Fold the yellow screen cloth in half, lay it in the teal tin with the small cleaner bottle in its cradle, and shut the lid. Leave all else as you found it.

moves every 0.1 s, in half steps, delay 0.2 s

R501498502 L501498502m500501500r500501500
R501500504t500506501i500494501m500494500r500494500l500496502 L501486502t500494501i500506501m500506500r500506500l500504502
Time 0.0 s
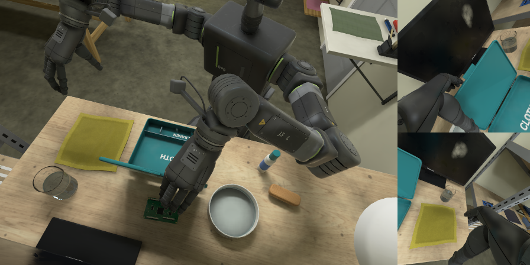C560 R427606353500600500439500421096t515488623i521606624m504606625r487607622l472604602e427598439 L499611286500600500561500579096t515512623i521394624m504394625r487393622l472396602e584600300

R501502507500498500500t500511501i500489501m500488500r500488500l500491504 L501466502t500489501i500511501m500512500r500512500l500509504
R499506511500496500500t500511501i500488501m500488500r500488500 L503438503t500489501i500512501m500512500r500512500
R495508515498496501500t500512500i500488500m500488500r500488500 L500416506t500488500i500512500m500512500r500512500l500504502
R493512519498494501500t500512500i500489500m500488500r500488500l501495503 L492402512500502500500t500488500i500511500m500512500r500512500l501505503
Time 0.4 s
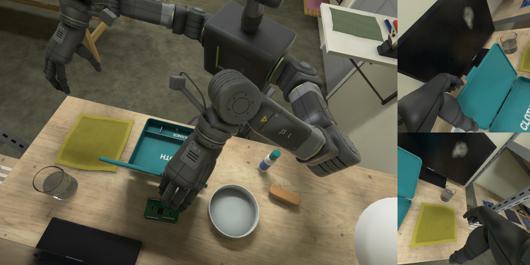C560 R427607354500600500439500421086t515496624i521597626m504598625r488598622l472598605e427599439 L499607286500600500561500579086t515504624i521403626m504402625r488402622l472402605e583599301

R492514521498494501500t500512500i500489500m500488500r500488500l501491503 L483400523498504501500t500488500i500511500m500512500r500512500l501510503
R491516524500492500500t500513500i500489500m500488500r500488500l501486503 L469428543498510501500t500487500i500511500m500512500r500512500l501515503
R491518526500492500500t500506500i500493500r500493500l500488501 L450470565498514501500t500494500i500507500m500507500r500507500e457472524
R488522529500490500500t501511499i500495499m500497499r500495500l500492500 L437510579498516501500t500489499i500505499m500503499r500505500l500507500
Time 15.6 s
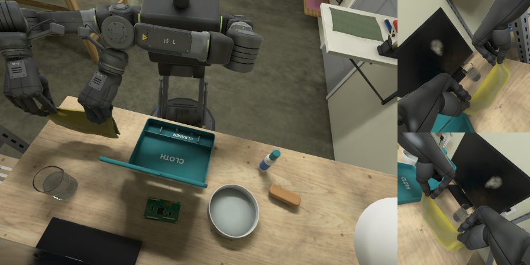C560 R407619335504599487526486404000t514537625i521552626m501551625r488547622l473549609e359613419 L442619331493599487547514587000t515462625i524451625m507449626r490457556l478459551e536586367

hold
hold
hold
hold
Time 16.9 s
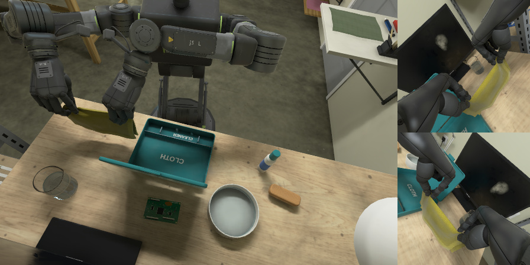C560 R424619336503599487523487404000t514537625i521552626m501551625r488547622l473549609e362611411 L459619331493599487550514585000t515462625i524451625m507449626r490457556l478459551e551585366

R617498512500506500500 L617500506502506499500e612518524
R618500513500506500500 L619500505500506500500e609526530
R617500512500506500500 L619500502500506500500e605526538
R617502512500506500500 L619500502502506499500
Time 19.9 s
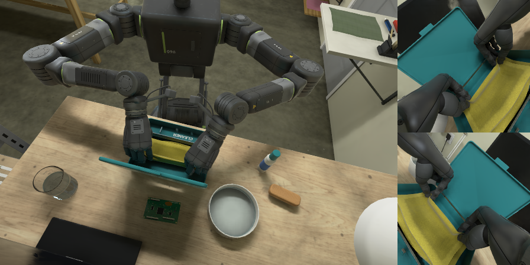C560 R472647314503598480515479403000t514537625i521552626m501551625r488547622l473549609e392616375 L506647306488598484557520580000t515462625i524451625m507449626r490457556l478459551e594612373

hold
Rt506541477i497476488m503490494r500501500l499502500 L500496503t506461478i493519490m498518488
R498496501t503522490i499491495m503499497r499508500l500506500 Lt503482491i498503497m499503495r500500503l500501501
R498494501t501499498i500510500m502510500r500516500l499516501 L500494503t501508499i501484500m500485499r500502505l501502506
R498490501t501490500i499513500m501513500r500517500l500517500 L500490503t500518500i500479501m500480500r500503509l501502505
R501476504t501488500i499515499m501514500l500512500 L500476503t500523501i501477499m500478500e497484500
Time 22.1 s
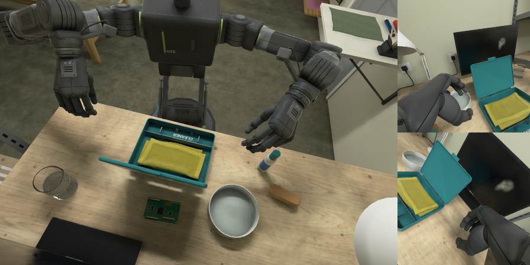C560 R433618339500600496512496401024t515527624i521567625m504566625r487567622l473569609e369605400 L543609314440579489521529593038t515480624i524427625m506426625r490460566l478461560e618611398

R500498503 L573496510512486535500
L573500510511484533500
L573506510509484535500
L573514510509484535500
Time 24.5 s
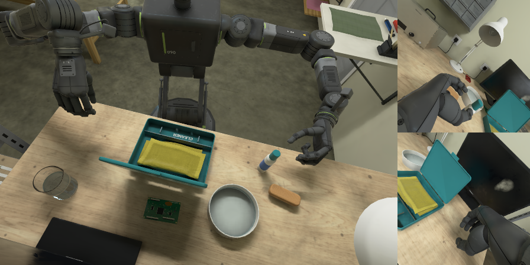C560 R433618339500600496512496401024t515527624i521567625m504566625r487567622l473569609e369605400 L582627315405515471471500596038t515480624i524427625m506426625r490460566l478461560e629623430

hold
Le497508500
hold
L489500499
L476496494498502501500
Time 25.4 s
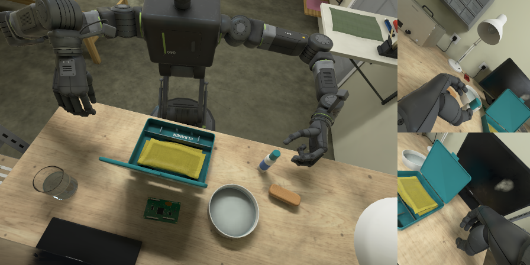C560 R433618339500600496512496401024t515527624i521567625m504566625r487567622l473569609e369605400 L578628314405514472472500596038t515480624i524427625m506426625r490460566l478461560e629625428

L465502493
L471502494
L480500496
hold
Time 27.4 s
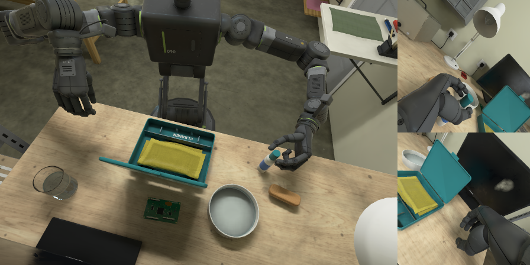C560 R433618339500600496512497401024t515527624i521567625m504566625r487567622l473569609e369605400 L567630311405514472472500596030t515477624i524432626m506431625r490460566l478461560e627630422

Lt500496500i500506500m500505500
Li500506500m500505500
Lt500501500i500501499m500505500
Lt500498500i499503499m500501500
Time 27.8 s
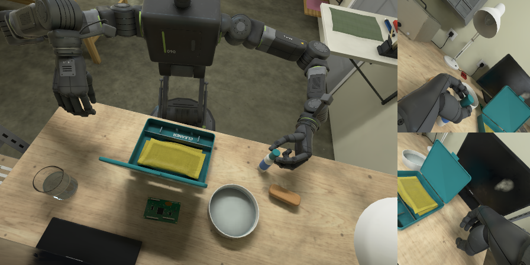C560 R433618339500600496512497401024t515527624i521567625m504566625r487567622l473569609e369605400 L567629311405514472472500596021t515474624i524438626m506437625r490460566l478461560e627629423

Lt501485496i498508497m500505497r500500498l500500499
Lt503471490i498514495m500510494r500500497l501500497
Lt504464485i497518493m499515492
L498496501r500500497l501499497
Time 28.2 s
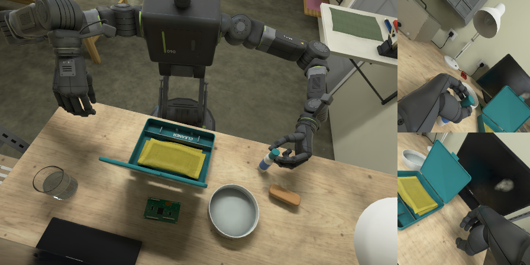C560 R433618339500600496512497401024t515527624i521567625m504566625r487567622l473569609e369605400 L567629311405514472472500596019t515474625i524440625m506439625r490460566l478461560e627629423

L498482501i496518493m499515493r500500497l501499497
L500468503i497519493
L504452505r500500497l500500498
L511444506
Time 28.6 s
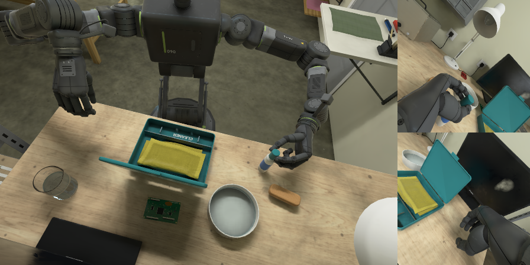C560 R433618339500600496512497401024t515527624i521567625m504566625r487567622l473569609e369605400 L567629311405514472472500596016t515471624i523440626m506439625r490460562l479460556e627629422

L521438508r500499497l500500498
L526442512
L522454510
L514470507r500499498l500499498
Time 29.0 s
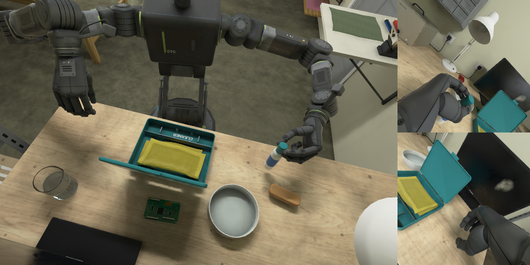C560 R433618339500600496512497401024t515527624i521567625m504566625r487567622l473569609e369605400 L569619311405514472472500596016t514471624i525441626m507439625r490460559l479460553e628626423

L505484503
hold
L500496503t506466485m498516492r499498499l500499500
hold
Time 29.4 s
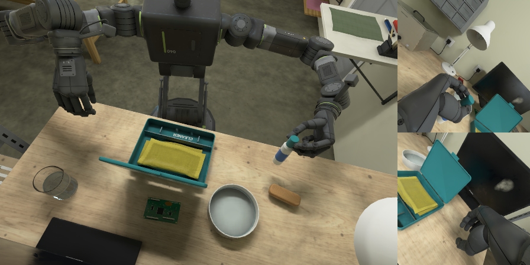C560 R433618339500600496512497401024t515527624i521567625m504566625r487567622l473569609e369605400 L573612312405514472472500596016t514471624i525441626m507439625r490459557l478459551e628624424

hold
hold
Rt500496501i500503501m500504500r500504500l500504500 L484496506502502493500
Rt500491501i500509501m500510500r500510500l500510500 L464492510502506485500
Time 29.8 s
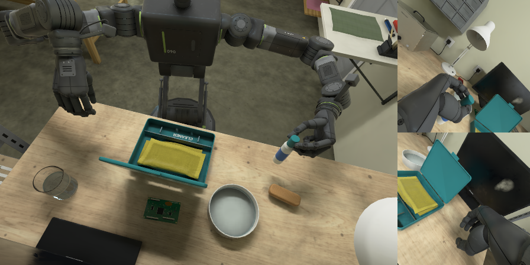C560 R433618339500600496512497401024t515527624i521567625m504566625r487567622l473569609e369605400 L573612313405514472472500596016t515471624i525441626m507439625r490457556l478458551e628624424

Rt500485500i500514500m500515500r500512500l500513500 L441486517502510475500
Rt500486500i500514500m500514500r500513500l500513500 L426486522504512468500
Rr500510500 L418486524505512463500
Rt500495500l500505500 L416488526505512461500
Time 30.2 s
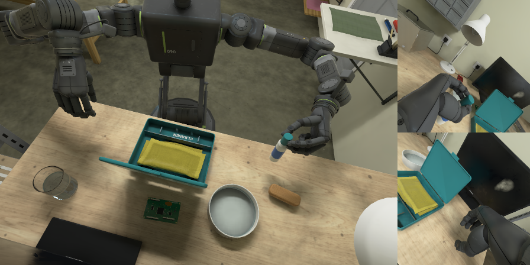C560 R433618339500600496512497401041t515519625i521575626m504575626r487575622l473578609e369605400 L567611314406523476476501597016t515471624i525441626m507439625r489457556l478458551e628624422

L416490526505512461500e484486448
L416492526503512460500
L415496524504512462500
L413500526505512461500
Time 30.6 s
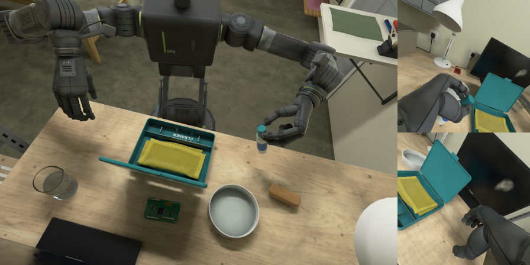C560 R433618339500600496512497401059t515510625i521584626m504584625r487585622l472587609e369605400 L551611319414548485485503599016t515471624i525441626m507439625r489457556l478458551e625622413

L413502526505514461500
L412504527504514459500
L412508527504514459500
L412508527505512461500e437458425
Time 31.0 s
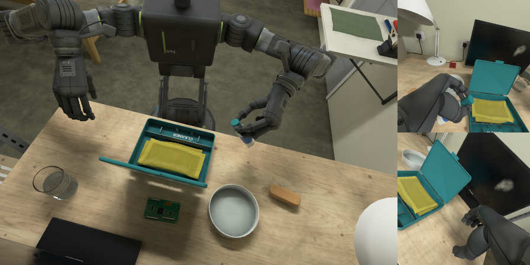C560 R433618339500600496512497401059t515509625i521584626m504584625r487585622l472587609e369605400 L534612324429570494494503600016t515471624i525441626m507439625r489457556l478458551e618618398

L413512526504512462500e431454430
L413514526504512462500e424452434
L412518527505514461500
L413520526505514461500
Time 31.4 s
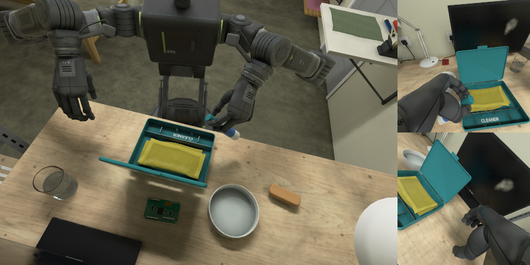C560 R433618339500600496512497401059t515509625i521584626m504584625r487585622l472587609e369605400 L517615330451587502503500600016t515471624i525441626m507439625r489457556l478458551e606610383

L413526526504514462500
L412530527504512462500t507466486i496519492m499515493
L415534527504512462500
L416540526504512462500e384470468
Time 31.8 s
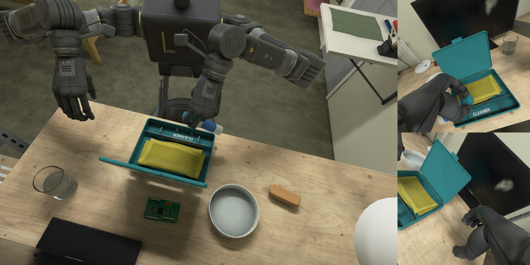C560 R433618339500600496512497401059t515509625i521584626m504584625r487585622l472587609e369605400 L500620335477597509512494599016t515471624i525441626m507439625r489457556l478458551e587601371

L435554520503510470500e409486478
L458564516503508479500
L484560509502504487500
L500542503
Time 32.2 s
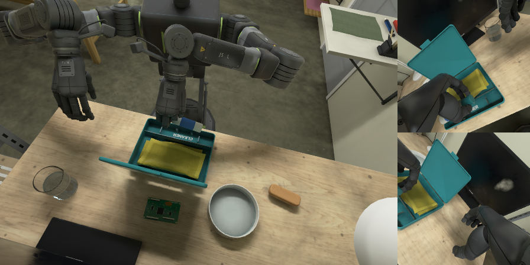C560 R433618339500600496512497401059t515509625i521584626m504584625r487585622l472587609e369605400 L484629339503599512518487598016t517472624i527441626m508440625r489457556l478458551e565596364

L504520502
hold
L503498503
hold
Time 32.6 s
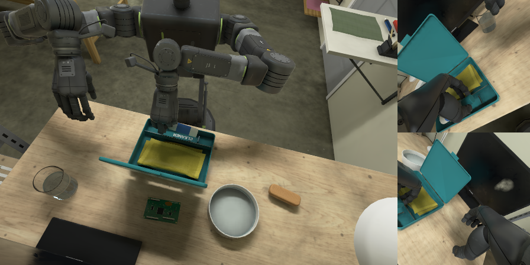C560 R433618339500600496512497401059t515509625i521584626m504584625r487585622l472587609e369605400 L483639340509599513518485597016t517472624i527441626m508440625r489457556l478458551e562599363

hold
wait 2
L504496502
hold
hold
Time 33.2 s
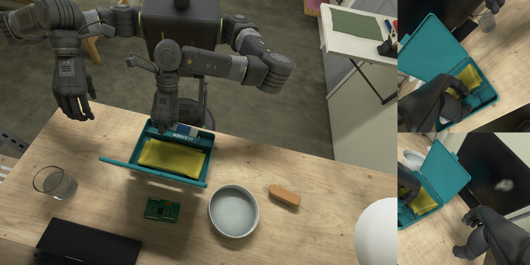C560 R433618339500600496512497401059t515509625i521584626m504584625r487585622l472587609e369605400 L483639340509599513519485597016t517472624i527441626m508440625r489457556l478458551e562599363

hold
L501506502499500496500
L503516500498500491500
L503524500498500491500
L504526502
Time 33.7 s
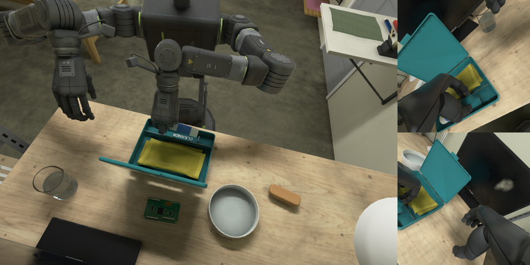C560 R433618339500600496512497401059t515509625i521584626m504584625r487585622l472587609e369605400 L483639340510599513518485597016t517472624i527441626m508440625r489457556l478458551e562599363

L505524503t506465485i493519491
L507520502
L506514500
L506512500
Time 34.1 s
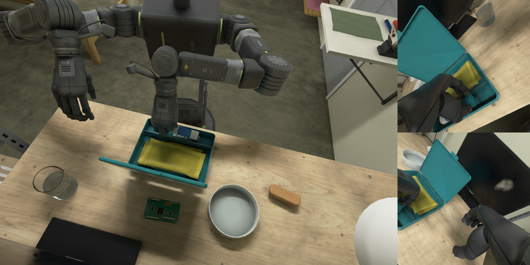C560 R433618339500600496512497401059t515509625i521584626m504584625r487585622l472587609e369605400 L483645340513598512518485597016t517472624i526441626m508440625r489457556l478458551e561601362

L504506502
hold
hold
L503498503
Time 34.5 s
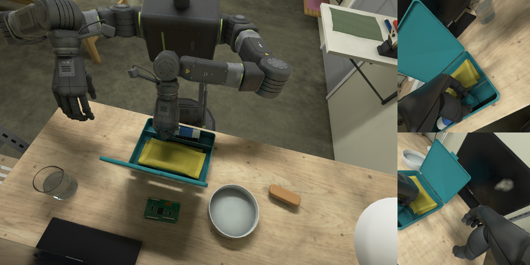C560 R433618339500600496512497401059t515509625i521584626m504584625r487585622l472587609e369605400 L484647340513598512518485597016t517472624i521440626m507441624r489457556l478458551e562603362

hold
Lt504465485i499519492m498513494
hold
hold
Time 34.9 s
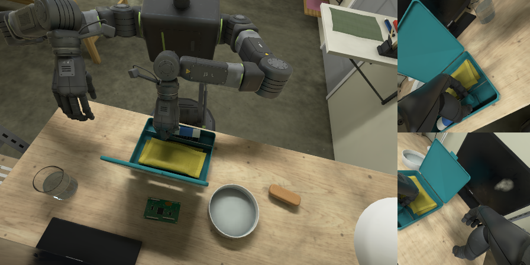C560 R433618339500600496512497401059t515509625i521584626m504584625r487585622l472587609e369605400 L484647340513598512518485597016t518472624i521440626m507441624r489457556l478458551e562603362

Lt502473490i498515494m499509496
Lt501491498i499505499m500503499
Lt500501500i499500500m501500500
Lt500501500i499499500m501499500
Lt500501500i500498500m500498500
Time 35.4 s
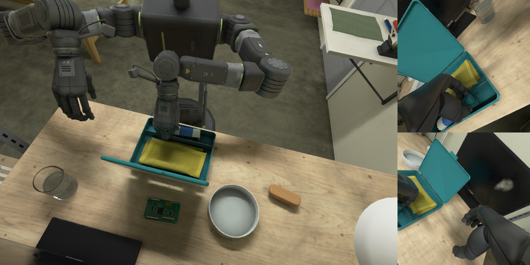C560 R433618339500600496512496401059t515509625i521584626m504584625r487585622l472587609e369605400 L484647340513598512518485597016t517472624i523440626m505441624r489457556l478458551e562603362

Lt500501500i500497500m500497500
Lt500502500i500495500m500496500
Lt500502499m500497500
R506496500 L501496502t500503499i500495500
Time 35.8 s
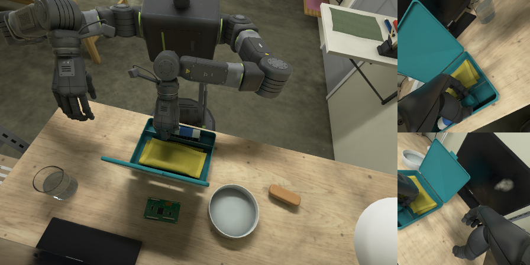C560 R433618339500600496512497401059t515509625i521584626m504584625r487585622l472587609e369605400 L484647340513598512518485597021t517475625i522438626m506439625r489457556l478458551e562603362

R520490493500504500500 L501478502i500495500
R538482483499506498500 L504458502500502500500t501503500
R561470470497510500500 L519440494498508501500t498495500i501501500m500501500r501503510l501503508e518468511
R580464461497514500500 L538436485498514504500t499484497i501508498m500505498r501502508l501503506
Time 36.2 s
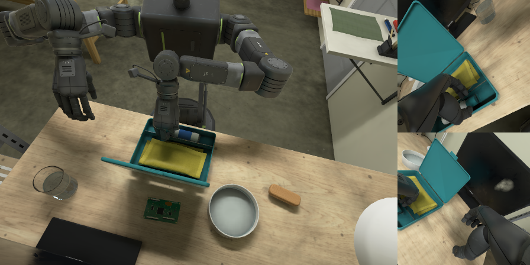C560 R434617338500600497511497401059t515509625i521584626m504584625r487585622l472587609e370604399 L484646340513598512518485597026t517477624i522434625m506436625r489457556l478458551e562603362

R594458455496516501500 L564446473498524507500t498496501i501501500m500498501r500502509l501502507
R595458454497518500500 L585464463497532508500t500494499i500503499m500501499r500500502l500500502
R597456452497518500500 L598472457497538508500t499505502i500496501m500495501r500500502l500500502
R595458454497516500500 L596474458497538508500
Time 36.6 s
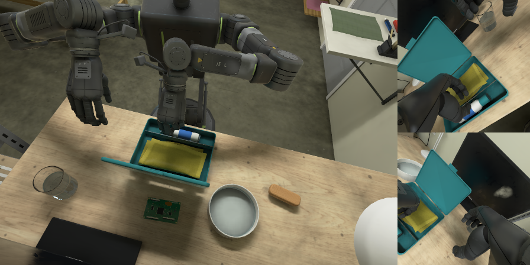C560 R448611330500600495502495400059t515509625i521584626m504584625r487585622l472587609e383597386 L491635337512599510528487595014t516467622i523438624m506438624r490459564l479461558e570598365

R594458455496516501500 L593474458495538510500t499504501m500497501
R592456454496518501500 L593474458495538510500e574526539
R591456449496518501500 L595474457497538508500e561520537
R586460443496516498500 L595472457497538508500
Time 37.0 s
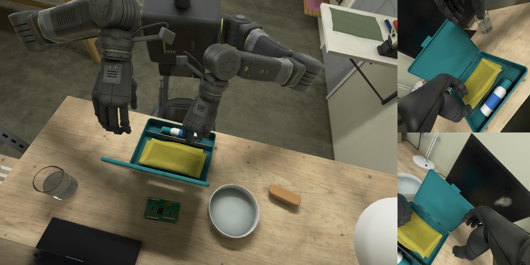C560 R468603320499600494490494401059t515509625i521584626m504584625r487585622l472587609e404588376 L510630327508600505552492585022t515472624i523434625m506434625r490459566l478461560e589604371

R561468427496512498500 L593474458495540510500
R533478410497508500500 L591474458494538508500
R502496402497504500500 L585476460495536507500
R483516411 L573478465497532505500
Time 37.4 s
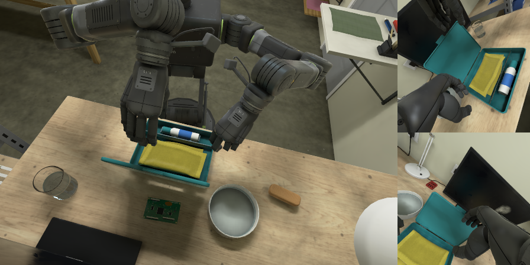C560 R485595308498600492479492403059t515509625i521584626m504584625r487585622l472587609e428581372 L529625318502600501573498568024t515473624i523434625m506433625r490459566l479461560e600609378

R480542443 L553482475498524504500
R487560479 L531488486497516503500
R493556501 L514492495
R495538507
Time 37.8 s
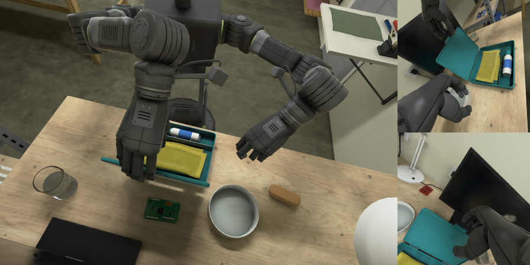C560 R485598291498600492477492403059t515509625i521584626m504584625r487585622l472587609e439583370 L545621310497600499586503551024t515473624i523434625m506433625r490459566l479461560e601611379

R498518507
R498506504
hold
hold
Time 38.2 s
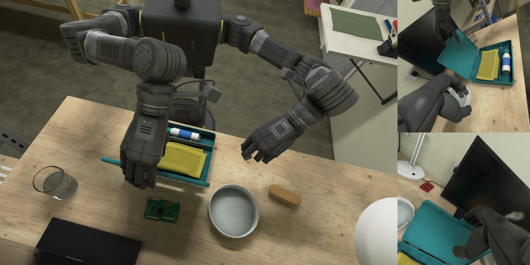C560 R484607291498600491477491403059t515509625i521584626m504584625r487585622l472587609e434587368 L547620309496600498588504548024t515473624i523434625m506433625r490459566l479461560e601611379

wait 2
L497498503
R494498502 L494498502
L493498501
L494496502
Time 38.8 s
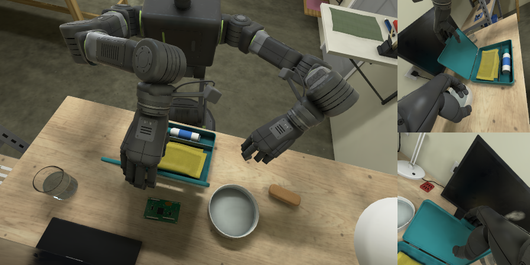C560 R484607291498600491477491403059t515509625i521584626m504584625r487585622l472587609e434588368 L547620309496600498588504548024t515473624i523434625m506433625r490459566l479461560e601611379

hold
hold
hold
R504492523
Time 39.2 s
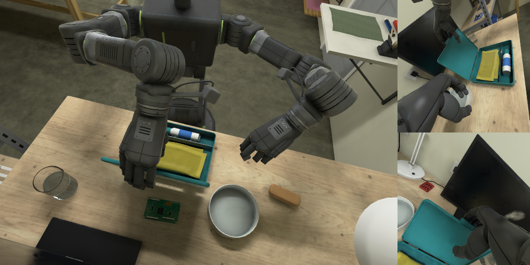C560 R484607291498600491477491403059t515509625i521584626m504584625r487585622l472587609e433588368 L546620309496600498588504548024t515473624i523434625m506433625r490459566l479461560e601611379

R510488545497500500500
R517484571491500502500 L497498503
R520486589487500503500
R522494601486500505500
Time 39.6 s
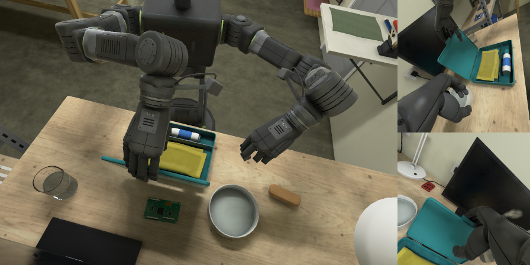C560 R486606296498599490477490403060t515509625i521584626m504584625r487585622l472587609e431587369 L546620309496600498588504548024t515473624i523434625m506433625r490459566l479461560e601611379

R520504602486500502500
R520514599486500502500e478474517
R520524592487500503500e486466520
R516532582488500505500e499464520
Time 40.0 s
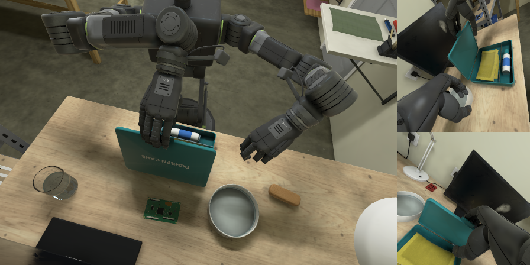C560 R490606315496598479478478405060t515509625i521584626m504584625r487585622l472587609e424584371 L546620309496600498588504548024t515473624i523434625m506433625r490459566l479461560e601611379

R515538572490500504500e503466519
R512544562491500502500e506472516
R508550549493500501500e512490505
R506556537496500501500
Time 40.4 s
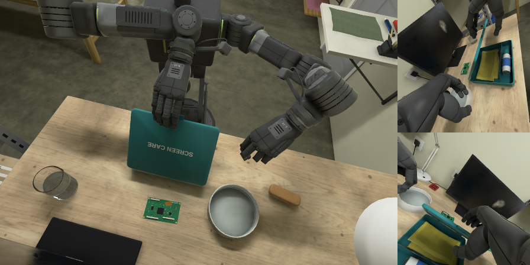C560 R494613330493595470478469407060t515509625i521584626m504584625r487585622l472587609e423577375 L546620309496600498588504548024t515473624i523434625m506433625r490459566l479461560e601611379

R505556530
R504556526498500501500
R501554523
R502550517
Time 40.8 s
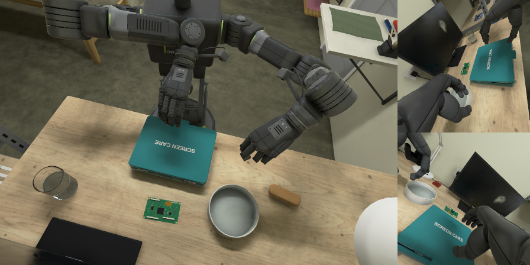C560 R495624337493594467479466408060t515509625i521584626m504584625r487585622l472587609e425576375 L546620309496600498588504548024t515473624i523434625m506433625r490459566l479461560e601611379

R501548513
R501544510
R499540511502500499500
R500530516506500498500
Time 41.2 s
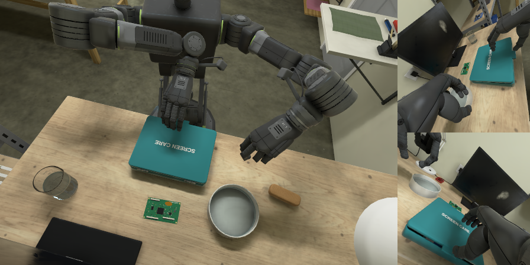C560 R496635340492594466479466409060t515509625i521584626m504584625r487585622l472587609e428580372 L546620309496600498588504548024t515473624i523434625m506433625r490459566l479461560e601611379

R503522524509500498500
R505512527511500498500
R505508530513500497500e505492503
R504506529513500497500e504484507
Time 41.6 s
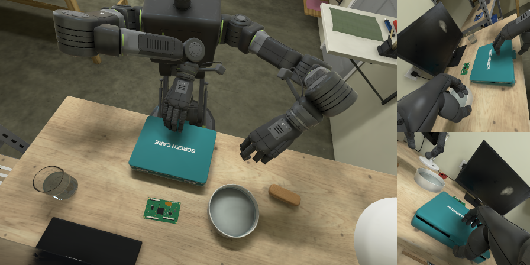C560 R497641344493595471478470407060t515509625i521584626m504584625r487585622l472587609e429584370 L546620309496600498588504548024t515473624i523434625m506433625r490459566l479461560e601611379

R504506526513500497500e500486506
R502512517511500498500e503500500
R499512508507500499500e500504497
R497514505504500499500
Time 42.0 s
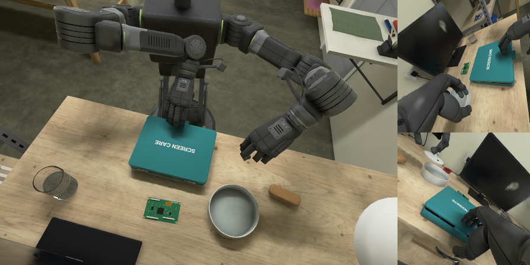C560 R498643349495598479478479405060t515509625i521584626m504584625r487585622l472587609e430582371 L546620309496600498588504548024t515473624i523434625m506433625r490459566l479461560e601611379

R498516504504500499500
R498512504
hold
hold
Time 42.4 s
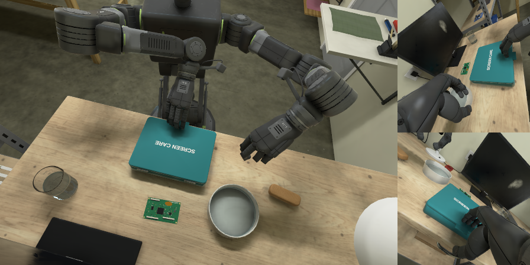C560 R498645350496598482477481404061t515509625i521584626m504586625r487585622l472587609e430583371 L546620309496600498588504548024t515473624i523434625m506433625r490459566l479461560e601611379

Rm500497501
Rm500496501
R497496503t500494500i500506500m500502501r500506500l500505499 Lt500506500i500494500m500495500
R497480503t500489500i500513500m500510501r500511500l500509497 Lt500511500i500489500m500489500
R487456503t500484500i500517500m500518500r500514499l500513495 Lt500516500i500484500m500484500
R470434505502500499500t500483498i500515498m500519499r500514499 Lt500518500i500482500m500482500
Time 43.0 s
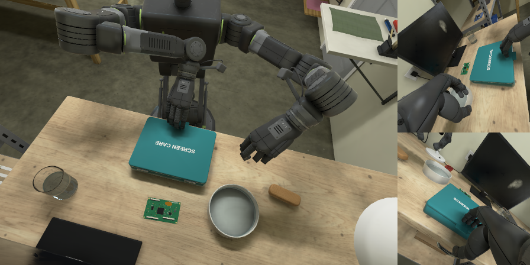C560 R498645350496598482478481404063t515508625i521586626m504587626r487586622l472588609e430583371 L546620309496600498588504548025t515474624i523433625m506433625r490459566l479461560e601611379

R445428511t500489498m500511499l500507496 Lt500518500i500482500m500482500
R426436512r500506500l499506497e422454547 Lt500518500i500484500m500482500
R413446516r500504500e411456557 Lt500518499i500484499m500483500
R410448515e404474555 Lt500513498i500488499m500487500
